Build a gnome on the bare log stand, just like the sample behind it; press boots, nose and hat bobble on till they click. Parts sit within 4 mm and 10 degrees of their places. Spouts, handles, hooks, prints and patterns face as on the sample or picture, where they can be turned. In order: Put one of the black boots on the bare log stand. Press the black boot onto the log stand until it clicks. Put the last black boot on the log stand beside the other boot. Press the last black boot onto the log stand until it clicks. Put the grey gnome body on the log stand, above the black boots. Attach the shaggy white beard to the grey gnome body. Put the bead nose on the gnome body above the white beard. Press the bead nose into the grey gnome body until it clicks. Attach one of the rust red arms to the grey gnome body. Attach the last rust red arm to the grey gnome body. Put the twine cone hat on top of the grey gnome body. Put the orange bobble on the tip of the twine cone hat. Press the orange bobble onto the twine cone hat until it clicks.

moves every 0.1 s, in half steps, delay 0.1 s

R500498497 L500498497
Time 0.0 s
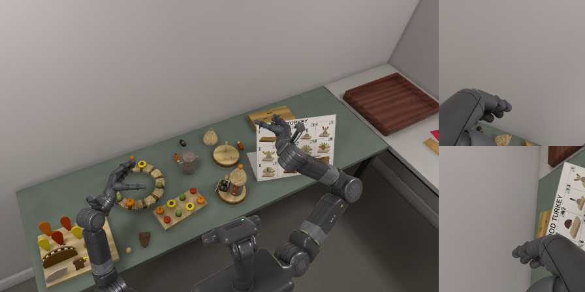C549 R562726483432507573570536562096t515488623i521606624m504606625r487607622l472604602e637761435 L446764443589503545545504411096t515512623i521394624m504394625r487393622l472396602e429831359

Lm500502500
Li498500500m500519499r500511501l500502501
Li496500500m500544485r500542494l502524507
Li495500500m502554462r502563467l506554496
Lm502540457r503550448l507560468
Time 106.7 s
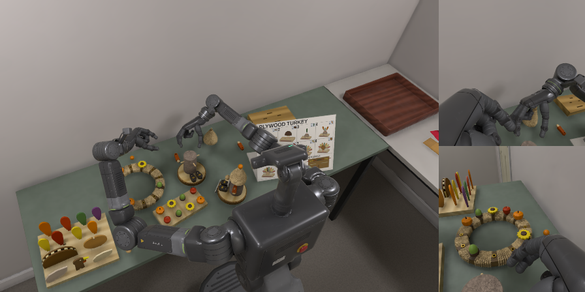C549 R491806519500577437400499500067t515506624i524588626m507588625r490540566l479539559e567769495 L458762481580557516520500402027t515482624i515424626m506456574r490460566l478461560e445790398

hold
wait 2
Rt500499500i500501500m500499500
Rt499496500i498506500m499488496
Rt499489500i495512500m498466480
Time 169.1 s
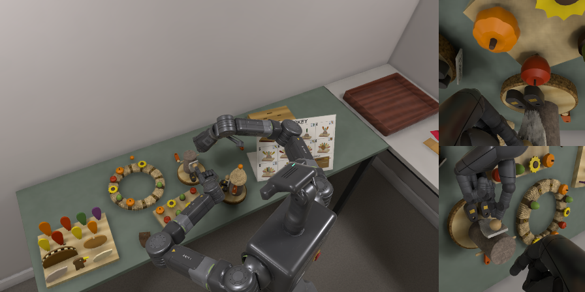C549 R505790511486564576438554443032t515514624i514579625m507544574r490540566l479539560e594769507 L501819492448500585457413474000t514463624i518452625m506456568r490459561l479460555e473793384

R465524514479534497500
R466524516479536497500 Lr500499499
R466522516479536497500 Li500498500
R466524516478536495500 Li500498500
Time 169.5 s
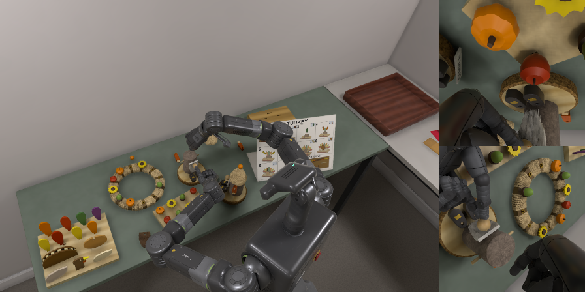C549 R499796514505574567427548451032t515514624i514579625m507544574r490540566l479539560e584770505 L501819493448500585457413474000t514463624i518452625m506456568r490459561l479460555e473793384

R466524516480534496500 Li500498500
R466524516480534496500 Li500498500
R469524516480534496500 Li500498500
R475526514482530497500 Li500498500
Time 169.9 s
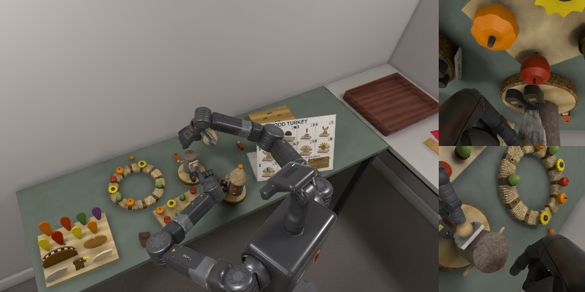C549 R493801518522583552418544463032t515514624i514579625m507544574r490540566l479539560e574770501 L501819493448500585457413474000t514463624i518452625m506456568r490458560l479460555e473793384

R483528511486524499500 Li500498500
R491532508490516498500 Li500498500
R500532506494510500500 Li500498500
R506532500 Li500498500
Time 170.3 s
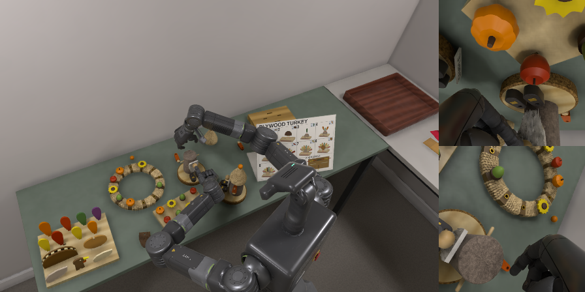C549 R490808520532587537414543473032t515514624i514579625m507544574r490540566l479539560e568772497 L501819493448500585457413474000t514463624i518452625m506456568r490458560l479460555e473793384

R510528497500502500500 Li500498500
R512520492 Li500498500
R509510492 Lt500496499i500498500
R508504494 Li500498500
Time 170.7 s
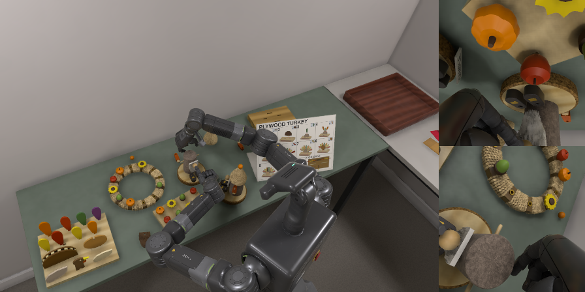C549 R491814520532587536413543474032t515514624i514579625m507544574r490540566l479539560e570775498 L501819493448500585457413474000t514463624i518452625m506456568r490458560l479460555e473793384

R505500493
R504498492 L500498500
R504496492 L497498503
R505496490 L497496505
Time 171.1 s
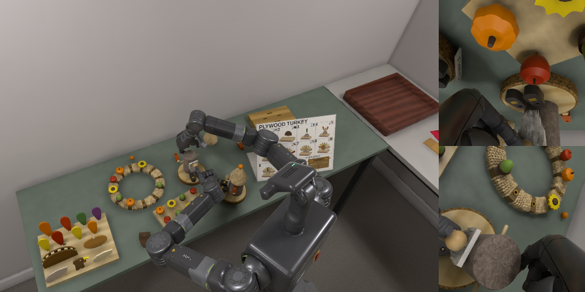C549 R492814519532587537413543474032t515514624i514579625m507544574r490540566l479539560e571775498 L500819493448500585457413474000t514463624i518452625m506456568r490458560l479460555e473793385

R507496489 L494496508
R507498486 L494496508
R507498486i501500500 L491498508i500499499
L491496508
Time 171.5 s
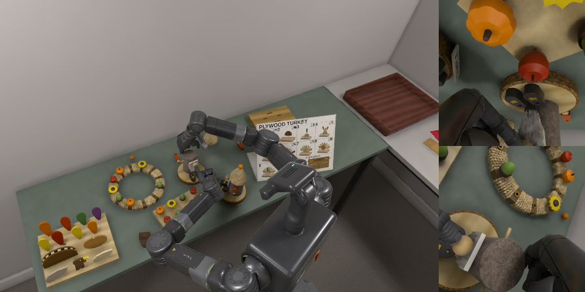C549 R493814518532587537413542475033t515514624i513581625m507544574r490540566l479539560e572776499 L500819494448501586457414474000t514463624i518452625m506456568r490458560l479460555e473793385

R507500489i503497500 L490496506t501492497i501503498m500500501r500501501
Ri504495500 Ll500500501
Ri504493500 Lt501491498i500503498m500500502r500501502
Ri504492500
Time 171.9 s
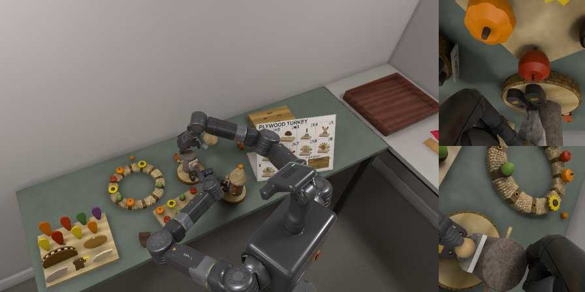C549 R493814517532587537413542476035t515514624i513584625m507544574r490540566l479539560e572776499 L500819495448501586457414475000t514463624i519453624m506456569r490459561l479460556e474793386

Ri505491501 Lt501490498i500504498
Ri505491501 Li500504498
Ri505490501 Lt502490497
Ri505489500
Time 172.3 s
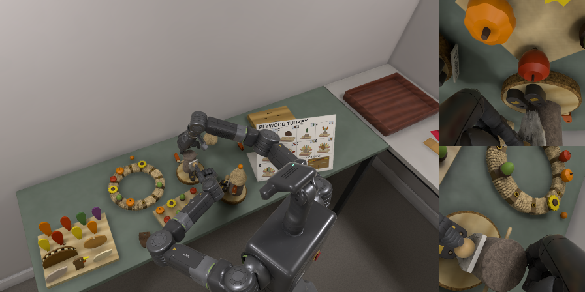C549 R493814517532587537412542476035t515514624i513583625m507544574r490540566l479539560e573776499 L500819495448501586457414475000t514463624i518453624m506456570r490460562l478460556e474793386

R508500488e505496503 L488494508t502489497
R510500487i506490500 Li500505498
R514502486i506489500 L488494510t502489498
hold
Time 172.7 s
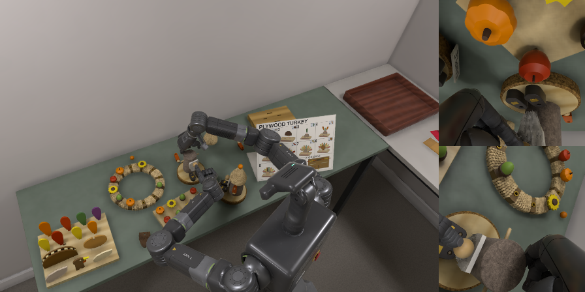C549 R493814518532587537412542477034t515514624i513582625m507544574r490540566l479539560e573775500 L500819495449501586456414475000t513463624i518453624m506456570r490460563l478460556e474793386

L485494510
R507502484i507487499
hold
Ri507486499
hold
R506502482i507485499 L479494510
R506504479i507484499
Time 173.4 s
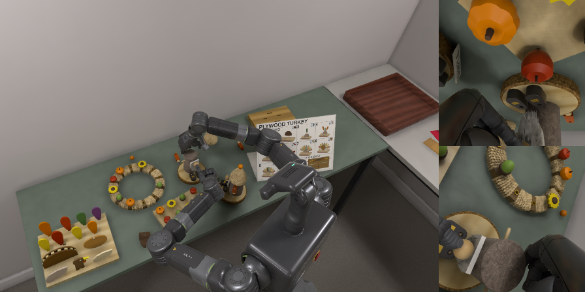C549 R494814518532587537412542478034t515514624i514582625m507544574r490540566l479539560e574776500 L501819495449501586456414475000t513462625i517452624m506456570r490460563l478460556e474793386

L477494509
R505504478 L474494509
Ri508483498
Ri508482498
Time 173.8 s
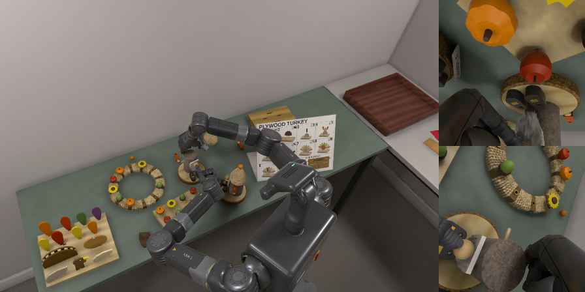C549 R494814517532587537412542478034t515514624i514582625m507544574r490540566l479539560e574776500 L501819495449501586456414475000t513462625i517452624m506456570r490460563l478460556e473793385

hold
Ri508482498
hold
R504504480i508481498 L478494511
R503502485i507481498 L481492508
R498502488i507481498 L485492505
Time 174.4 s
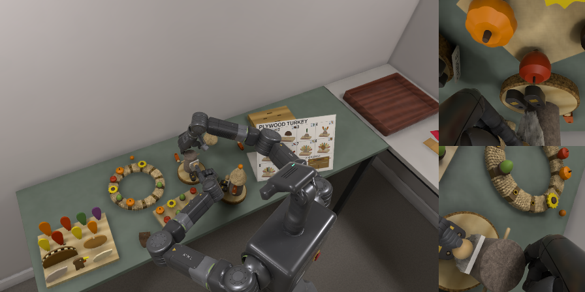C549 R494814518532587537412541478033t515514624i515580625m507544574r490540566l479539560e574776500 L501819494449501586456414475000t513462625i517452624m506456570r490460563l478460556e473793385

R495500494 L490492501
R493500498 L495492497
R494498502i504489498 L498492491
R494496505i502494498 L501494489
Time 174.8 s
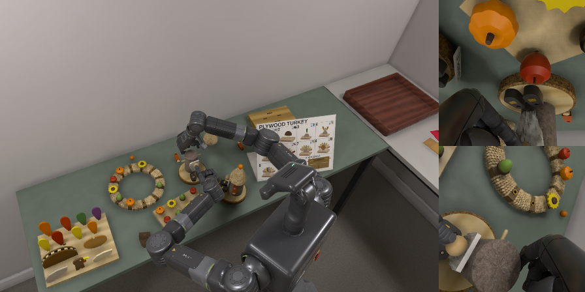C549 R492814519532587537413542476026t515514624i521567625m507544574r490540566l479539560e571775499 L501819493448500586457413474000t513462625i517452624m506456570r490460563l478460556e473793385

R494494505i501499499 L504496486
R491488505i499504500 L512498480t503491497i501504498m500500501l501500501
R490476503i496512502 L518500469t502499499i499495501m500500502r500500502
R487460500i495512502 L521498466t502510499i498484501m500500503l500500502
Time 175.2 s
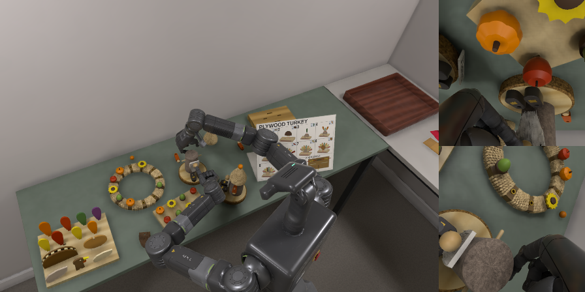C549 R491813520532587536413543475027t515514624i521568624m507544574r490540566l479539560e570774498 L502818491448500585457413474000t513462625i517452624m506456571r490460563l479460557e473794384

R487448498i496509501 L517498470t502513499i498479501m500500503r500500502
R490448495i497504500 L512496480i498482500r500500502l500500502
R493456495 Lt500506500i499490500
R497470497 L503498495l500501501
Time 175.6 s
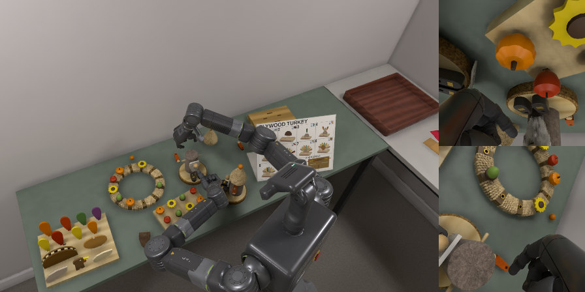C549 R489804520532587537413543474032t515514624i516579625m507544574r490540566l479539560e566769497 L505819486448500585457413474015t515474624i515432626m506456574r491460565l479460559e472795382

hold
R500494497
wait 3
R500498497
hold
R499498496
hold
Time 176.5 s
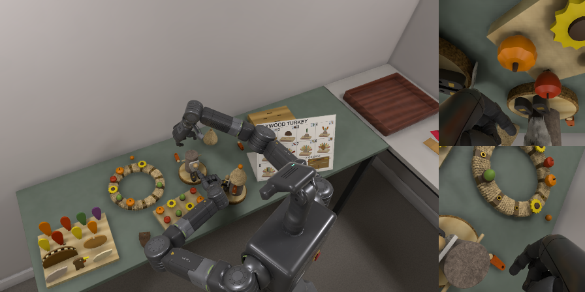C549 R488802520532587537413543474032t515514624i516579625m507544574r490540566l479539560e565767496 L505819486448500585457413474017t515475624i515431626m506456574r491460566l478461560e472795382

hold
hold
R502496499
R502488499e499496496 L500488497e500490500
R503472497501500502500e497488490 L500474497e503476497
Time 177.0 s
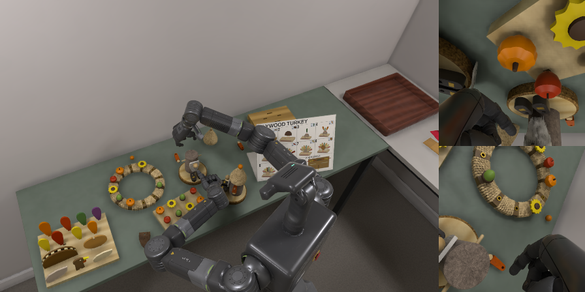C549 R488802520532587537413543474032t515514624i516579625m507544574r490540566l479539560e565767496 L505819486448500585457413474017t515475624i515431626m506456574r491460566l478461560e472795382

R502456496e494476484 L500456497e506458495
R502442496e490464479 L502444499e508448494
R502440496e486458478 L502440499e506444495
R500442497e487456479 L502444499e505444496
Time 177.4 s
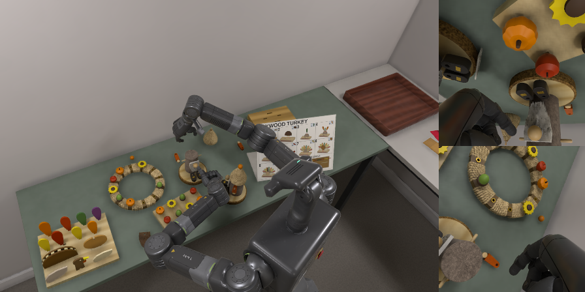C549 R488792520531587537413542474032t515514624i516579625m507544574r490540566l479539560e564761493 L505808486448500585457413474017t515475624i515431626m506456574r491460566l478461560e473786381

R500450497e490456482 L500450497e505448496
R500454497e493458485 L500456497e505452496
R502456499e494460487 L500456497e505456496
R502458499e494462487 L500458497e505456496
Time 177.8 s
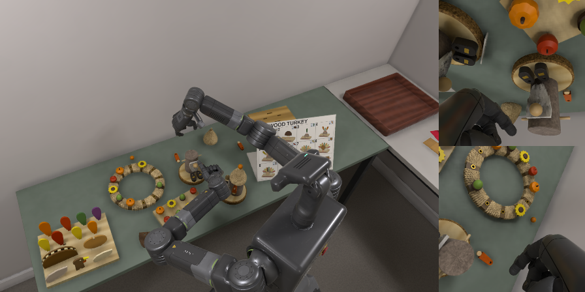C549 R488784520532587537413542475032t515514624i516579625m507544574r490540566l479539560e563755490 L505801486448500585457413474017t515475624i515431626m506456574r491460566l478461560e474778380

R500458497500500500500e491460487 L500456497e505454496
R500454497e491458487 L500454497e503452497
R500456497e492460488 L500456497e503456497
R500468497e492470488 L500468497e505464496
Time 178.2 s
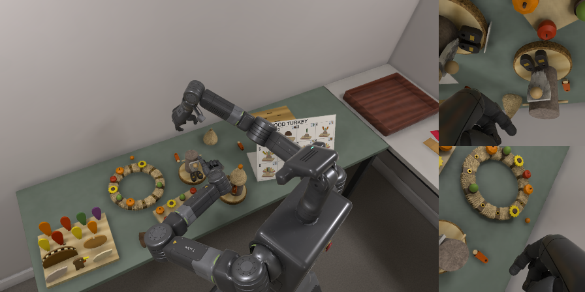C549 R488774520532588537413542475032t515514624i516579625m507544574r490540566l479539560e561745488 L505791486448500585457413474017t515475624i515431626m506456574r491460566l478461560e475767379

Re494486490 Le503480497
hold
R503500497
R503494497500500500500 L502494499
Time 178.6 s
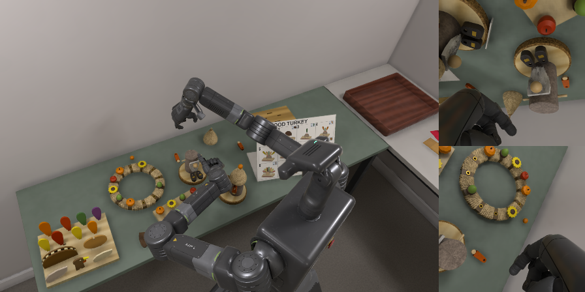C549 R488773520532587537413542474032t515514624i516579625m507544574r490540566l479539560e561744487 L504790486448500585457413474017t515475624i515431626m506456574r491460566l478461560e475765379

hold
hold
B501499504
B505497516
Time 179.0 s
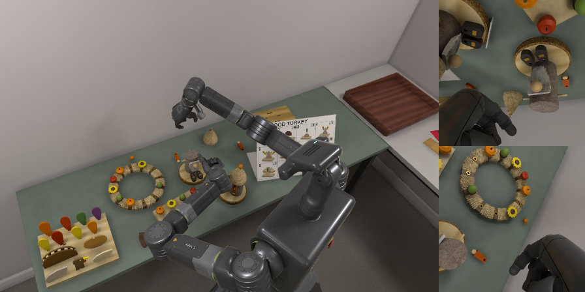C549 R488773520532588537413542474032t515514624i516579625m507544574r490540566l479539560e561744487 L504789486448500585457413474017t515475624i515431626m506456574r491460566l478461560e475765379

B511495534
B516492550
B520490562
B522489567
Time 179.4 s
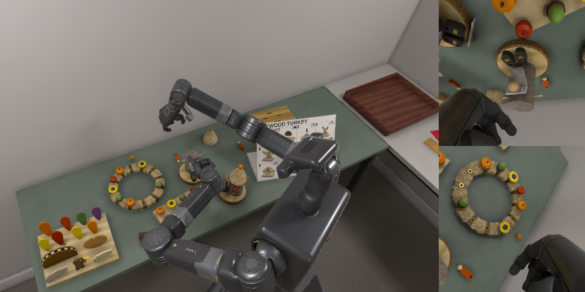C549 R468773513527588540417542463032t515514624i516579625m507544574r490540566l479539560e544744490 L489789481437500578461413469017t515475624i515431626m506456574r491460566l478461560e474765372

B522490567
B519491560
B516493550
B511495535
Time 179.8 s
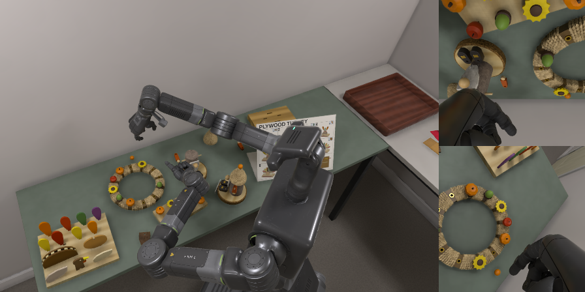C549 R444773502520588544424542450032t515514624i516579625m507544574r490540566l479539560e526744490 L470790474425500567466413463017t515475624i515431626m506456574r491460566l478461560e473765364

B505497518
hold
hold
hold
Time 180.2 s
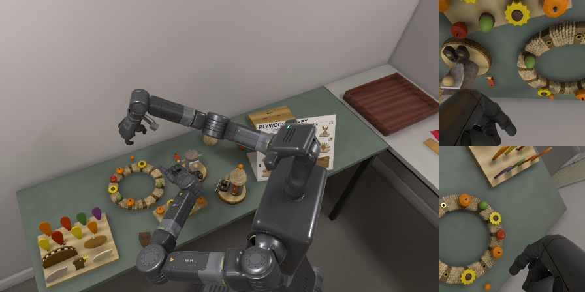C549 R438773497518587545427542447033t515514624i516579625m507544574r490540566l479539560e518744490 L465789470422500563468413461017t515475624i515431626m506456574r491460566l478461560e473765359

hold
hold
hold
hold
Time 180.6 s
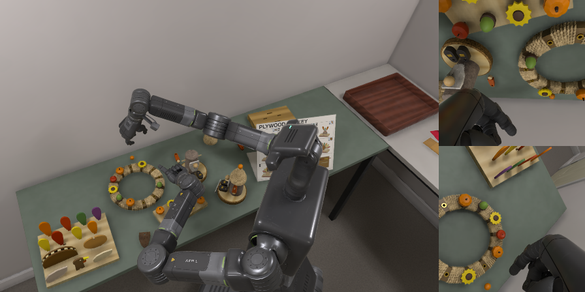C549 R438773497518588545427542447033t515514624i516579625m507544574r490540566l479539560e518744490 L465790470422500563468413461017t515475624i515431626m506456574r491460566l478461560e473765360

hold
hold
hold
R507504502498500501500t500502500i500499500
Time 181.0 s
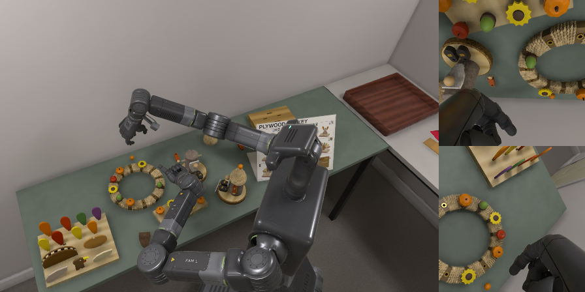C549 R438773497518588545427542447033t515514624i516579625m507544574r490540566l479539560e518744490 L465789470422500563468413461017t515475624i515431626m506456574r491460566l478461560e473765360

R512514508497500503500t500506500i500493500
R522530520493500504500i500490500
R532544528488498508500i500495500
R543562542485500510500t500504500i500496500
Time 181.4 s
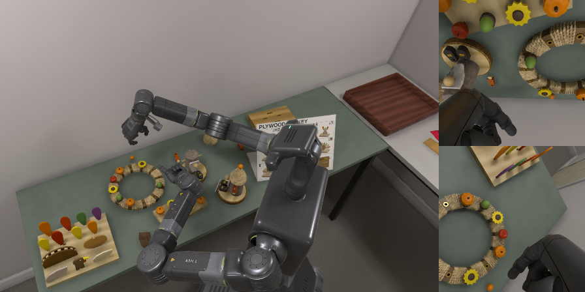C549 R440777499516589542426539445024t515519624i516571625m507544574r490540566l479539560e520747493 L465789470422500563468413461017t515475624i515431626m506456574r491460566l478461560e473765360

R553576550481502511500
R558584556478504511500t500504500
R561588559476506512500t500501500i500498500
R559588560476510512500t500510498i501489497m500500498r500501498l500500499
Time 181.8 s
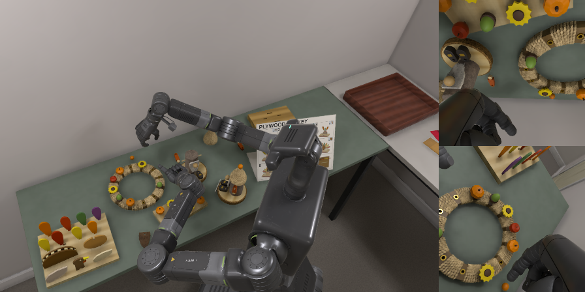C549 R450792508509595530423526442019t515523624i516569625m507544574r490540566l479539560e533761502 L465789470422500563468413461017t515475624i515431626m506456574r491460566l478461560e473765360

R560588562476514512500t500501500i500499500m499500500r500501500l501500500
R562588560477518509500t500507499i500494499m500500499r500500499l500500499
R562588560477522509500t500497501i499506501m500500501r500500501l500500501
R556586557480524507500
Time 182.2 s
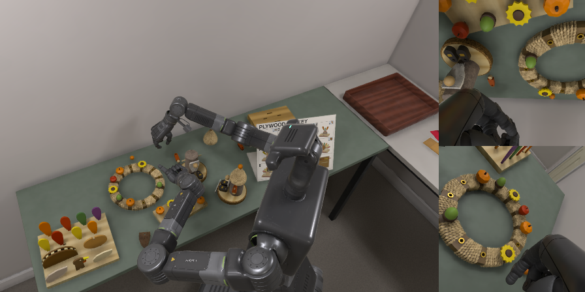C549 R462810520504599514416511447010t515528624i516563625m506544573r490540565l479539559e549773508 L465789470422500563468413461017t515475624i515431626m506456574r491460566l478461560e473765360

R554584554482526507500
R543574542487524506500
R534562531490520503500
R521546519494514502500
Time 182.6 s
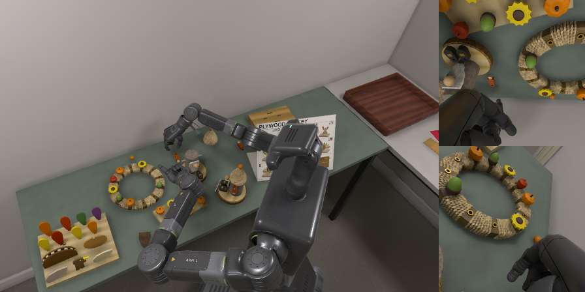C549 R471826529500600502408501461016t515525624i515569625m506544574r490541566l479539560e561781509 L465789470422500563468413461017t515475624i515431626m506456574r491460566l478461560e473765359

R513530510
R507514502500504500500
hold
hold
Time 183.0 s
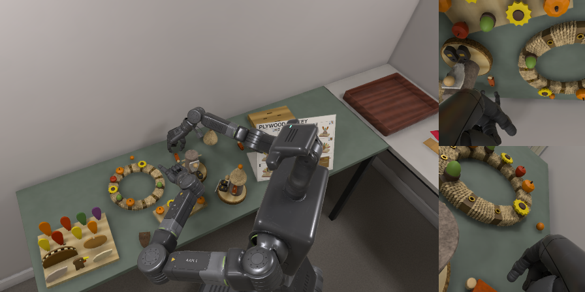C549 R473831531500600500406500466016t515525624i515569625m506544574r490541566l479539560e564783508 L465789470422500563468413461017t515475624i515431626m506456574r491460566l478461560e473765359

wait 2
R500504497
R500512497
R500522497500498500500
R500528497
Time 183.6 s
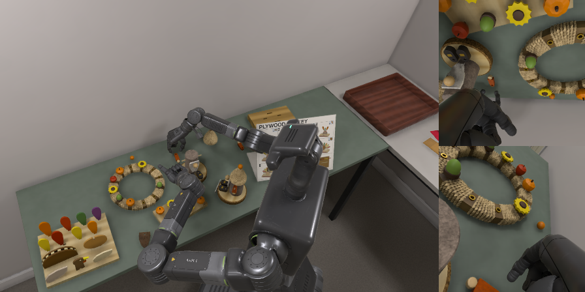C549 R473833531500600500406500466016t515525624i515569625m506544574r490541566l479539560e564783508 L465789470422500563468413461017t515475624i515431626m506456574r491460566l478461560e473765359

R500532497
R500528497
R502520496
R500512497
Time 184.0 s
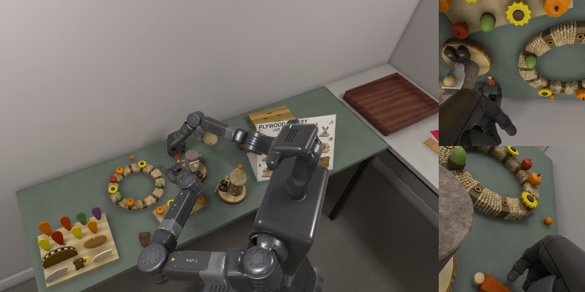C549 R473839531500600500406500465016t515525624i515569625m506544574r490541566l479539560e562785506 L465789470422500563468413461017t515475624i515431626m506456574r491460566l478461560e473765359

hold
R502500499
Rt499500500
Rt500506500i500497500
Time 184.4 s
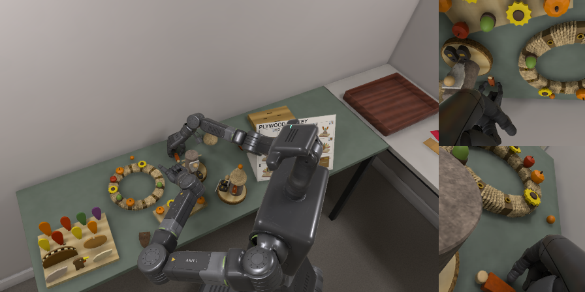C549 R473840531500600500406500465017t516525624i515569625m506544574r490541566l479539560e562785506 L465789470422500563468413461017t515475624i515431626m506456574r491460566l478461560e473765359

hold
Ri500496500
Rt500505500i500496501
Rt499505500
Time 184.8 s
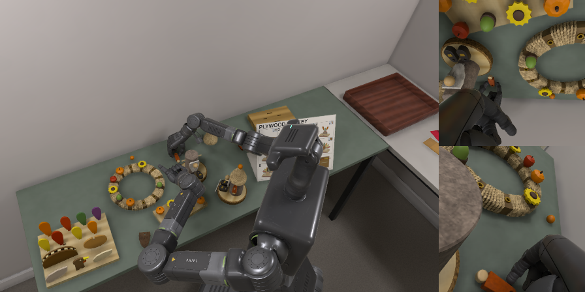C549 R473840531500600500406500465011t516528625i515565625m506544574r490541566l479539560e562785506 L465789470422500563468413461017t515475624i515431626m506456574r491460566l478461560e473765360

Rt499505500i500495500
Rt500505500i501493500
Rt500503500i501493500
Rt501507497i501492497m500500499r500500499l500500499
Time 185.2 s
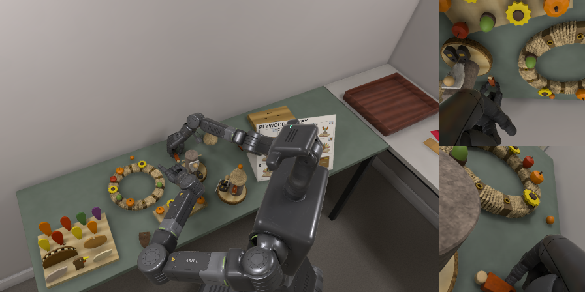C549 R473840531500600500406500465005t515533625i516562627m506544574r490541566l479539560e562785506 L465789470422500563468413461017t515475624i515431626m506456574r491460566l478461560e473765359

Rt501515495i502485494m500500497r500500497l500500497
Rt502521492i503480491l501500497
Rm500500497r500500497
Rm500500497r500500497l501501498
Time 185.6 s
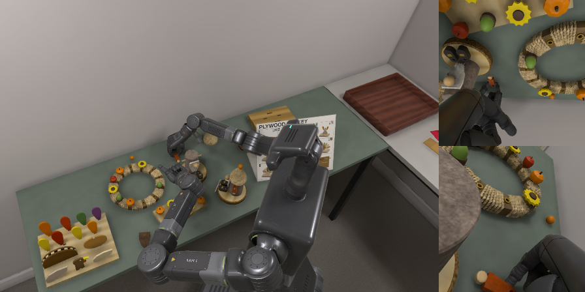C549 R473840531500600500406500465003t515534624i515560625m507544572r490541563l479539557e562785506 L465789470422500563468413461017t515475624i515431626m506456574r491460566l478461560e473765360

Rm500500497r500500497l501500498
Rm500500497r500500497l500500498
Rm500500497r500500497l500500498
hold
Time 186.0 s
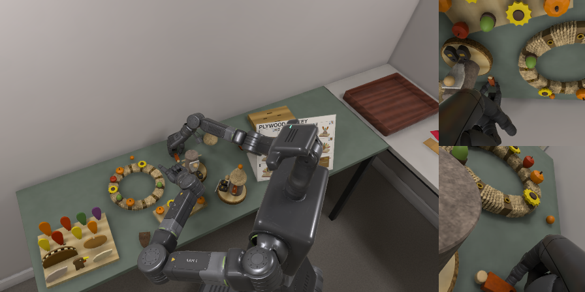C549 R473840531500600500406500465003t515534624i515560625m507544567r490540559l479540554e562785506 L465789470422500563468413461017t515475624i515431626m506456574r491460566l478461560e473765360

R503498497m500500497r500501497l500501498
R503490497
R503476497m500500497l500501498
R502452499m500501498r499501499
R500430497
